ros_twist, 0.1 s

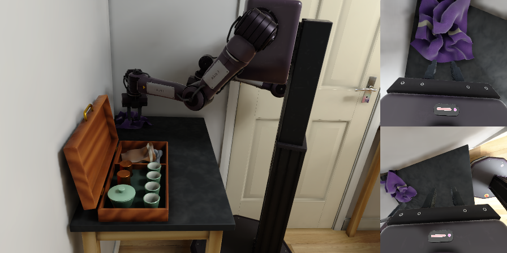R 361 -168 118, 24 4 -97, -95 -17 -25, 37. L 590 8 62, 12 -16 -98, -82 -57 0, 35. Base. Camera -9 1132 600, 25 -87 -41, -95 -30 6

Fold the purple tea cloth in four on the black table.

right_twist: {linear: {x: 0.000, y: 0.000, z: 0.000}, angular: {x: 0.00, y: 0.00, z: 0.00}}
right_gripper: {position: 0.037}
left_twist: {linear: {x: 0.015, y: -0.014, z: -0.065}, angular: {x: 0.07, y: 0.05, z: 0.03}}
left_gripper: {position: 0.035}
cmd_vel: {linear: {x: 0.000, y: 0.000}, angular: {z: 0.00}}
